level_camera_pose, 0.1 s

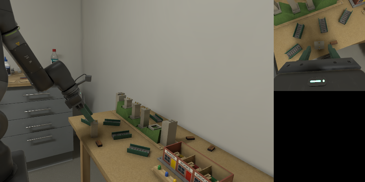R -181 323 746, 52 84 15, 28 -1 -96, 60. Base. Camera 419, 2 26 97, 100 -6 0
R455581436552584515528499404060 B500500500

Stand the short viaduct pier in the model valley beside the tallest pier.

R457585437552584515528499404060
